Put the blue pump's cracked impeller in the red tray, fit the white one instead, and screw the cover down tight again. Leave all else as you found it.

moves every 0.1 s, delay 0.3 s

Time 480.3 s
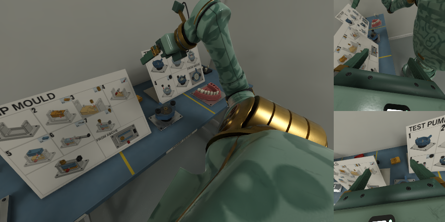C544 R492548371434559547564512576110e571573348 L437557267570547553541535416110e401576181

hold
R501498500e505495499
R501494499e512486498 Le502498498
R501490499e516479497 Le504495495
R501486499e515476496 L501501499e506493493
R501484499e513474496 Le508491493
R500483499e511473496 L500501500e508489492
R500482499e510473497 L499500500e508487492
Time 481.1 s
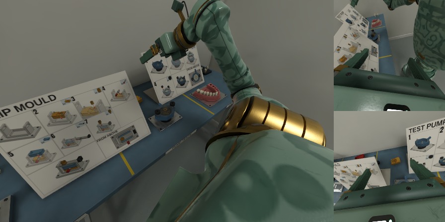C544 R491547372434559547564512575110e574571348 L436559267570547553541535416110e401577180

R500482499e508474497 Le508488493
R500483500e507477497 L500500500e507489494
R500485500e506480498 L501499500e506490495
R500488500e505483498 Le504491496
R499493500e504488499 L500499500
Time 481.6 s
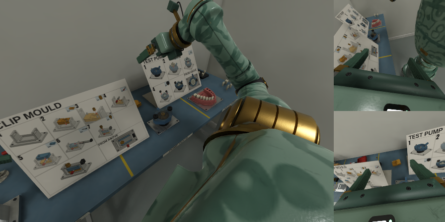C544 R488548374434559547565512575110e577566349 L433570269570547553541535416110e403581179

R499497500e501494500
Re501498500
hold
hold
hold
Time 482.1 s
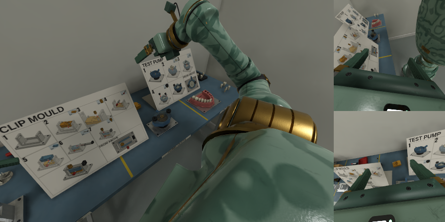C544 R486548374434559547565512575110e578562349 L431574270570547553541535416110e404582178

B496500491
B488500475
B479500458
B473499445
B471499440
B473500443
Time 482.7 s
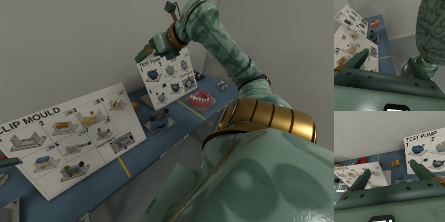C544 R487548374434559547565512575110e579562349 L432574270570547553541534415110e405582177

B477500452
B484500467
B492500485
hold
hold
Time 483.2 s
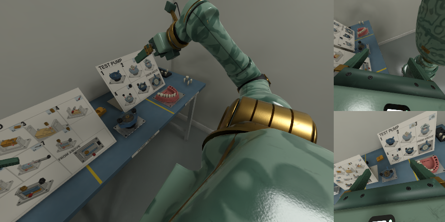C544 R486548374434559547564512575110e577562349 L431574270570547553541535415110e403582178

hold
hold
hold
hold
hold
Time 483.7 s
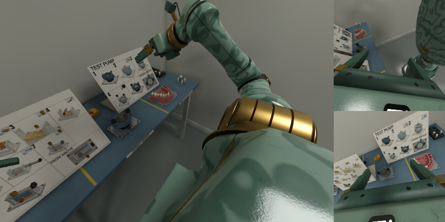C544 R486548374434559547565512575110e578562349 L431574270570547553541535416110e404582178

R499508502491506506460
R498516504482512512460
R497525508472518516460
R495531511465523520464
R493533514461526520500
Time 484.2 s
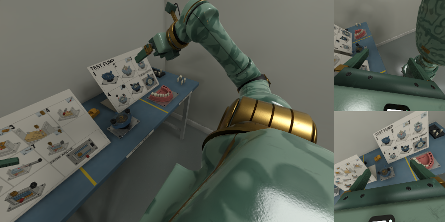C544 R486549375434559546567518572104e578563349 L431574270570547553541535416110e404582178

R492532516460527519500
R490530519460529517500e496504501
R488529522459531515500e494496506
R486525525459532513500e492485511
R485522527460533511500e490476515
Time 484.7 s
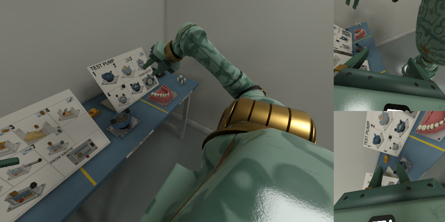C544 R483566381431563535570571509038e578572345 L431574270570547553541535416110e403582178

R484519527461533508500e484475517
R484518527462534507500e473490516
R480518525464536505500e461507514
R475519520464538503500e451513513
R470518511465540500500e448510511
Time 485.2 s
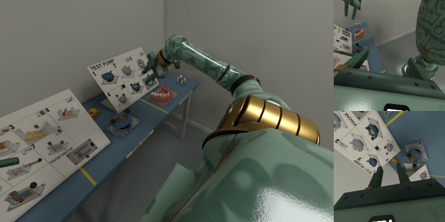C544 R474580395435572524532554422038e572564352 L431574270570547553541535416110e403582178

R468518502466541498500
R468518493469542497500
R470518486471544495500
R475520480473546493500
R480522475476547491500
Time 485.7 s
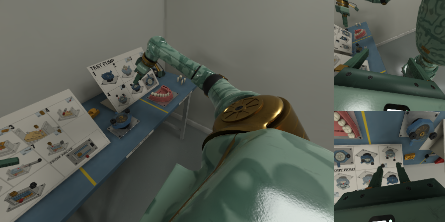C544 R460591403448584514463492408038e547568357 L432574270570547553541535416110e404582178

R486524472479547489500
R491525470481548487500
R495524470485547486500
R498523472489545485500
R501518478493536487500
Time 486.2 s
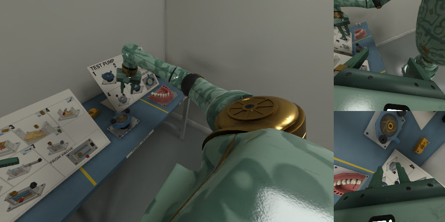C544 R448603391472596506406473479038e527568357 L431574270570547553541535416110e404582178

R501512484497525491500
R501506491499514495500
hold
hold
hold
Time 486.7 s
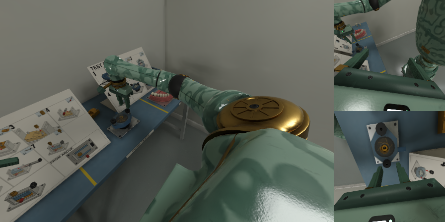C544 R447614378498600501414498551038e516567355 L432574270570547553541535416110e404582178

R504509501
R506519502
R505520501
R502515500
R501509500
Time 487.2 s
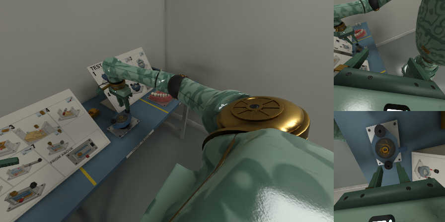C544 R447616378500600500416500555038e516568354 L431574270570547553541535416110e404582178

R500504500
R500501500
hold
R501499499500500500462
hold
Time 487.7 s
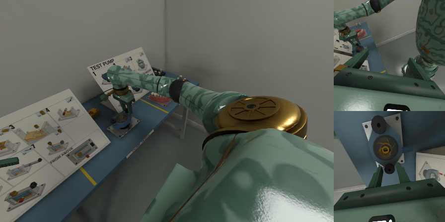C544 R448624378500600500416500555038e517571353 L431574270570547553541535416110e404582178

hold
hold
hold
hold
R501500500500476500500
R501500500500452500500
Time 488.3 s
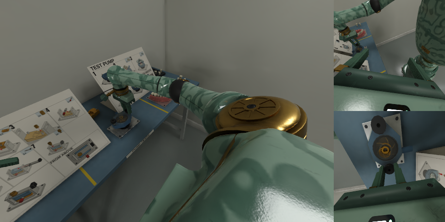C544 R448624378500600500416500555025e517571353 L431574270570547553541535416110e404582178

R501500500500442500500
R501500500500442500500
R501500500501442500500
R501500500501443500500e498506497
R501500500501443500500
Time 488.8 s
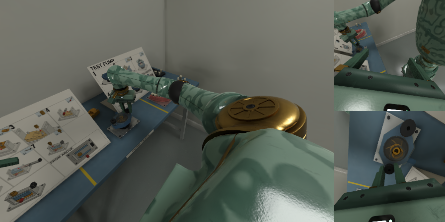C544 R448624378500600500401500489025e516572353 L431574270570547553541535416110e404582178

R501500500501442500500
R501500500501442500500
R501500500501443500500
R500500500501443500500
R500500500501442500500
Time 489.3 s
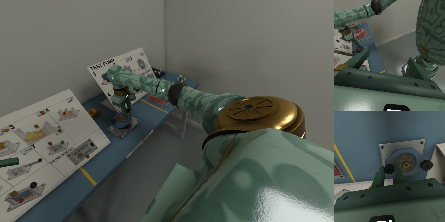C544 R448624378500600500464500407025e516574352 L431574270570547553541535416110e404582178

R501500500501442500500
R501500500501442500500
R501499500501443500500
R501499499501443501500
R501499499501442501500
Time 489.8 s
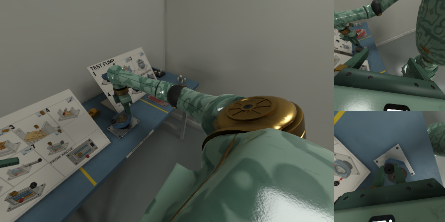C544 R448624378500600499566499425025e515575351 L431574270570547553541535416110e404582178

R501499499501443501500
R501499499501443501500
R501499499500442500500
R501499499500442500500
R501499499500442500500
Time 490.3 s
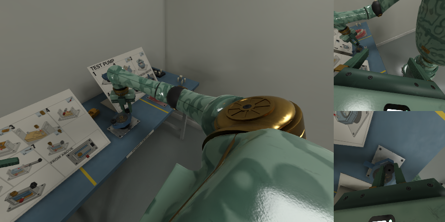C544 R448624378500600500597500523025e515577350 L431574270570547553541535416110e404582178

R501499500500442500500
R501499500500446500500
R501500500500466500500
hold
hold
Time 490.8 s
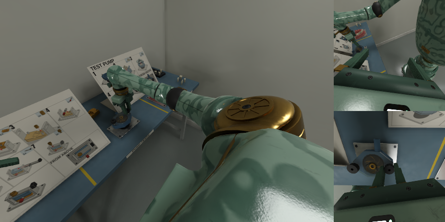C544 R448624378500600500525500597025e514578349 L431574270570547553541535416110e404582178

hold
R501500500500500500510
R501500500500500500508
hold
hold
R500499499500513500500
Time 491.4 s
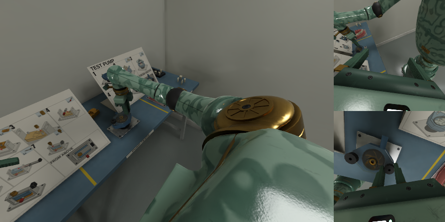C544 R448624378500600500505500600027e514578349 L431574270570547553541535416110e404582178

R500499499500536500500e500502499
R500499500500551501500
R500499500500556500500
R501499500500557500500
R501499499500557500500
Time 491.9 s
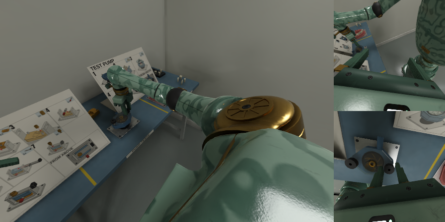C544 R448624378500600500530500595033e514578349 L431574270570547553541535416110e404582178

R500500499500557500500
R500500500500557500500
R500499500499557500500
R500499499499556500500
R501499500500556500500
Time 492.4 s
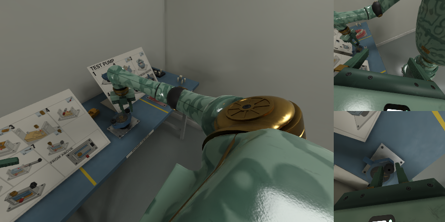C544 R448624378500600500598500519033e515577350 L431574270570547553541535416110e403582178

R501499500500557500500
R500500499500557500500
R500500499500557500500
R501499500500557500500e500500500
R501499500499557500500
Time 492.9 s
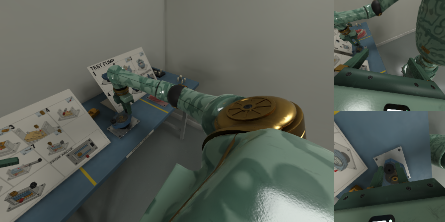C544 R448623378500600500564500423033e515575351 L431574270570547553541535416110e403582178

R500500499499556500500
R500499500500556500500
R500499500500557500500
R500499500500557500500
R501500500500557500500
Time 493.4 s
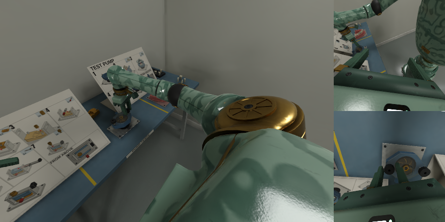C544 R448624378500600500462500407033e515574351 L431574270570547553541535416110e403582178

R501500499500557501500
R500499499500557501500
R500499500500556500500
R500499500499545500500
R501500500499527500500
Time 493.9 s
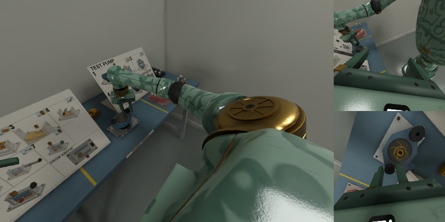C544 R448624378500600500401500490033e517572353 L431574270570547553541535416110e404582178

R501499500500512500467
R500499499
hold
hold
R500499499500487500500
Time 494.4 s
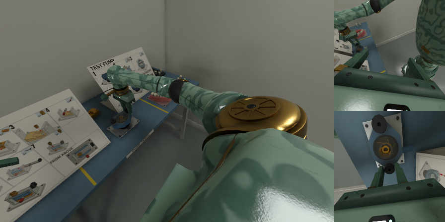C544 R448624378500600500416500555025e517571353 L431574270570547553541535416110e404582178

R500499499500464500500
R500499499501448500500
R501499499501443500500
R501499499500442500500
R501499499500441500500
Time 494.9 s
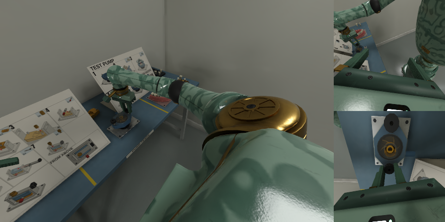C544 R448624378500600500403500523025e516571353 L431574270570547553541535416110e404582178

R501499499500442500500
R501499499500442500500
R501499499500442500500
R501499499500442500500
R501499499501442500500e499506496
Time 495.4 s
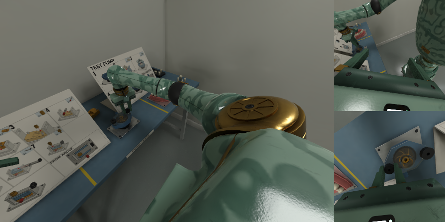C544 R448624378500600500435500424025e516573352 L431574270570547553541535416110e404582178

R501499499501443500500
R501499500501443500500
R501499500501442500500
R501499500501442500500
R501499500501442501500
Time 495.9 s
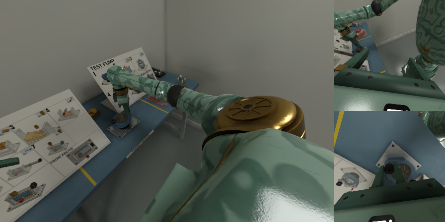C544 R448624378500600499537499407025e515575351 L431574270570547553541535415110e404582178

R501499500501443501500
R501499500501443501500
R501499500500443501500
R501499500500442501500
R501499500500442501500
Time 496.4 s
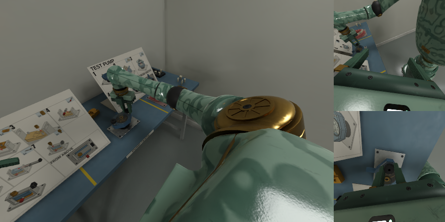C544 R448624378501600500600499491025e515577350 L431574270570547553541535416110e404582178

R501499500500442501500
R500499500500443501500
R500499500500443500500
R500499500500455500500
R500499500500478501500
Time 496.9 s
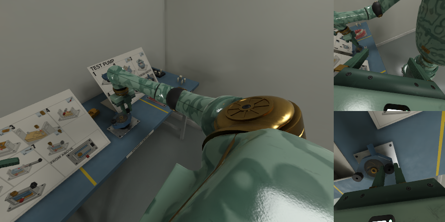C544 R448624378500600500554500584025e514578349 L431574270570547553541535416110e404582178

hold
hold
hold
hold
R500499500500500500510
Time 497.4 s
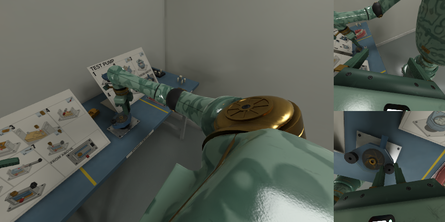C544 R448624378500600500505500600025e514578349 L431574270570547553541535416110e404582178

R500499500500500500508
hold
hold
R501500499500513500500
R501499499500536500500
R500499500500551500500e500501500
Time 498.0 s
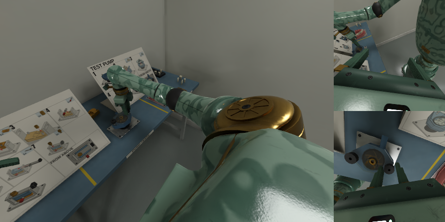C544 R448624378500600500505500600033e514578349 L431574270570547553541535416110e404582178

R500499500500556500500
R500500500500557500500
R501499500500557500500
R501499500500557500500
R500500499500557500500
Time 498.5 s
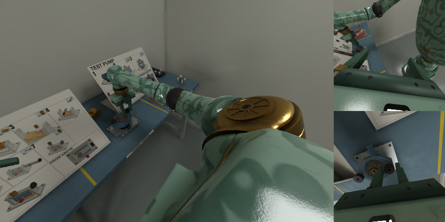C544 R448623378500600500574500567033e514578349 L431574270570547553541535416110e404582178

R500500499500557500500
R500499500500557500500
R500499500500556501500
R501499500500557501500
R501500499499557500500
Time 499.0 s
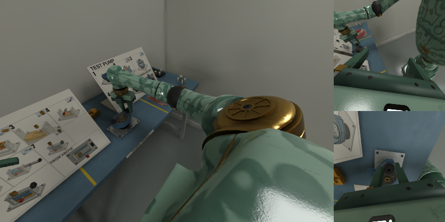C544 R448623378500600500594500466033e515576350 L431574270570547553541535416110e404582178

R501500500499557500500
R500499500500557500500e499499500
R500499500500556500500
R500499499499556500500
R501499500499557500500
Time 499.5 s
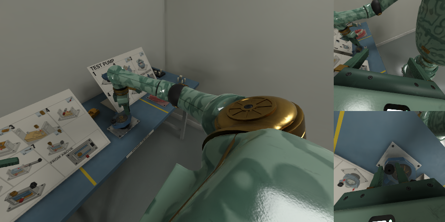C544 R449624378500600500514500401033e516575351 L431574270570547553541535416110e404582178

R501499500500557500500
R500500499500557500500
R500500499500556500500
R500499500500557500500
R500499500500557501500
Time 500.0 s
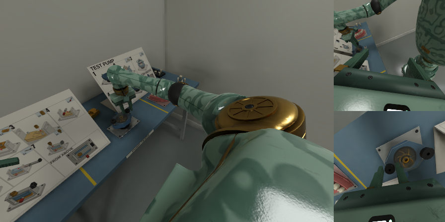C544 R448623378500600500420500440033e516573352 L431574270570547553541535416110e404582178

R501500499500557501500
R501500499499546500500
R500499500499527500500
R500499500500511500467
hold
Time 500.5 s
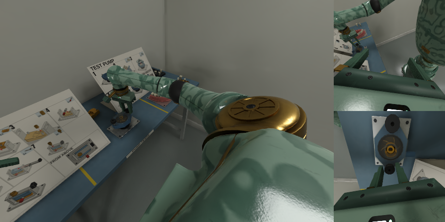C544 R448624378500600500408500540033e517572353 L431574270570547553541535416110e403582178

hold
hold
R501499499500487500500
R501499499500464500500
R501499499501448500500
